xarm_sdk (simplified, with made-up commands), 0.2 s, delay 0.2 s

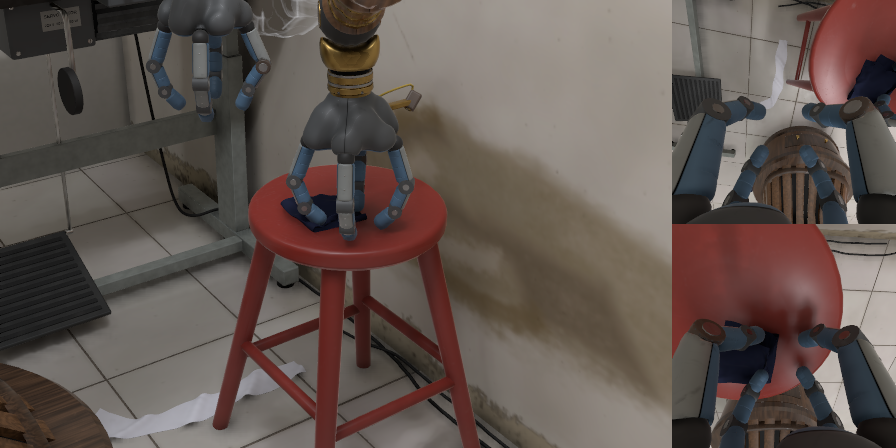R 681 -35 470, 0 -5 -100, -68 -73 4, 67, tips 0 -48 178, 39 0 179, 0 39 179, -46 0 178. L 599 212 583, 0 0 -100, 81 -58 0, 73, tips 0 46 179, 46 0 179, 0 -46 179, -46 0 179. Camera -5 -967 1078, 51 72 -47, 82 -57 1
right.set_servo_cartesian([681.3, -34.9, 469.9, 178.0, -2.0, -42.8])
right.set_gripper_position(293)
right.move_thumb(0.0, -48.0, 177.9)
right.move_index(39.2, 0.1, 178.6)
right.move_middle(0.2, 39.0, 178.5)
right.move_ring(-46.4, -0.3, 177.8)
left.set_servo_cartesian([598.8, 212.0, 582.9, 180.0, -0.3, 54.3])
left.set_gripper_position(316)
left.move_thumb(0.0, 46.1, 179.1)
left.move_index(45.9, 0.0, 178.9)
left.move_middle(-0.3, -46.1, 178.8)
left.move_ring(-46.4, 0.2, 179.0)

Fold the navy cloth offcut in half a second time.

right.set_servo_cartesian([683.4, -39.2, 469.5, 177.9, -2.1, -42.8])
right.set_gripper_position(164)
right.move_thumb(0.0, -34.0, 175.4)
right.move_index(23.8, 0.1, 173.3)
right.move_middle(0.2, 23.7, 173.3)
right.move_ring(-27.5, -0.3, 173.6)
left.set_servo_cartesian([598.9, 212.0, 582.8, 180.0, -0.3, 54.3])
left.set_gripper_position(318)
left.move_thumb(0.0, 46.0, 179.0)
left.move_index(46.3, 0.0, 178.8)
left.move_middle(-0.3, -46.7, 178.9)
left.move_ring(-46.7, 0.2, 179.1)
